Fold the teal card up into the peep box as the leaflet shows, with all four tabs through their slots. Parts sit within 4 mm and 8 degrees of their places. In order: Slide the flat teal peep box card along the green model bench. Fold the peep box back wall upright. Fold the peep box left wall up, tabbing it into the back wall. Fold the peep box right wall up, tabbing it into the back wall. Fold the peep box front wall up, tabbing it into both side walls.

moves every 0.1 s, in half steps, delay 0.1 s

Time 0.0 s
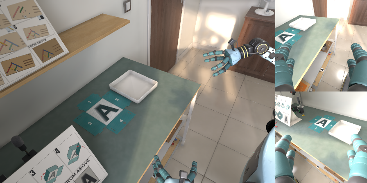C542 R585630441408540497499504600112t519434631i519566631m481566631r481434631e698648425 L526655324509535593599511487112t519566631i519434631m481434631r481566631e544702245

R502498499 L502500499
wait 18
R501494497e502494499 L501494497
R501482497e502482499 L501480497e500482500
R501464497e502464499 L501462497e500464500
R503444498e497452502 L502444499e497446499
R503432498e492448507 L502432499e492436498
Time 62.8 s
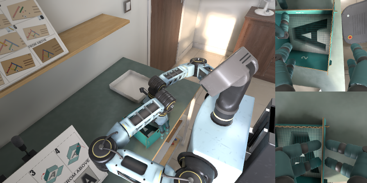C542 R507696425480598507570510571020t519484608i519520609m481520609r481485609e580651466 L511680388489598519568521430112t519566631i519434631m481435631r481566631e464639319

R534404531496498510500t500463521i500540518m500540518r500461520 L370456424515508476500e475524319
R559410554495498511500t500465513i500527510m500527510r500469513 L370462424514508477500i500500501
R579426574495498511500i500519503m500518503r500482505 L383466434514506480500
R588438582495498511500i500508500m500509500r500488501 L400472442511504483500
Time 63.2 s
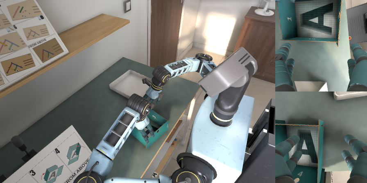C542 R513682431474596504568516572104t519440631i519560631m481560631r481442631e595643467 L491672377504596528568518429112t519566631i519434631m481434631r481567631e461642291

R583450578496498510500t500497500 L424480457507504487500
R570458568496498510500 L449488470506502491500
R553470551 L471494483
R536480535 L487498490501500499500
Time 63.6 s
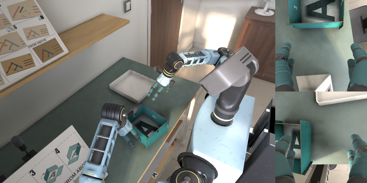C542 R525674443467595501566522572112t519434631i519566631m481566631r481434631e617635462 L479669370512594532568516428112t519566631i519434631m481434631r481566631e463643281

R521488518499500501500 L496498496
hold
hold
hold
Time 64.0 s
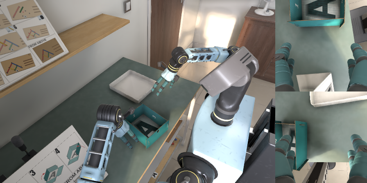C542 R529672446466594500565523572112t519434631i519566631m481566631r481434631e621633460 L478669370512594532568516428112t519566631i519434631m481434631r481566631e463643280

hold
hold
hold
hold
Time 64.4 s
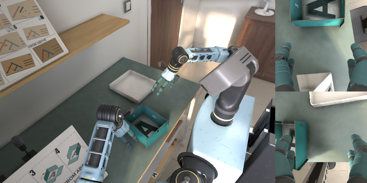C542 R529672446466594500565523572112t519434631i519566631m481566631r481434631e621633460 L478669370512594532568516428112t519566631i519434631m481434631r481566631e463643280

hold
hold
hold
hold
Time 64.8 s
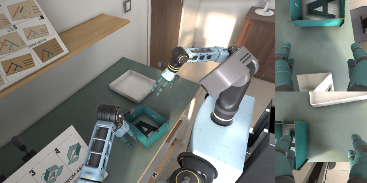C542 R529672446466594500565523572112t519434631i519566631m481566631r481434631e621633460 L478669370512594532568516428112t519566631i519434631m481434631r481566631e463643280

done
